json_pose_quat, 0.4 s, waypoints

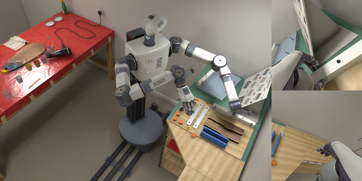R 551 -73 1222, 0 0 -100, 100 0 0, 96, tips 15 -12 123, 21 106 124, 4 106 125, -13 107 122, -28 104 102. L 623 401 887, 0 1 -100, 39 -92 -1, 29, tips 15 -26 124, 24 -69 126, 6 -70 126, -10 -40 66, -21 -40 59. Base. Camera 1120 -781 2296, -57 36 -74, 53 85 1
{"right": {"position": [0.551, -0.073, 1.222], "rotation": [0.000, 0.707, 0.707, 0.000], "gripper": 0.096, "thumb": [0.015, -0.012, 0.123], "index": [0.021, 0.106, 0.124], "middle": [0.004, 0.106, 0.125], "ring": [-0.013, 0.107, 0.122], "little": [-0.028, 0.104, 0.102]}, "left": {"position": [0.623, 0.401, 0.887], "rotation": [0.003, -0.979, -0.201, 0.000], "gripper": 0.029, "thumb": [0.015, -0.026, 0.124], "index": [0.024, -0.069, 0.126], "middle": [0.006, -0.070, 0.126], "ring": [-0.010, -0.040, 0.066], "little": [-0.021, -0.040, 0.059]}, "base": [0.000, 0.000, 0.000]}

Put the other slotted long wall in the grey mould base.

{"left": {"gripper": 0.009, "thumb": [0.018, -0.059, 0.111], "index": [0.022, -0.050, 0.120], "middle": [0.006, -0.053, 0.119], "ring": [-0.010, -0.040, 0.061], "little": [-0.021, -0.040, 0.056]}}
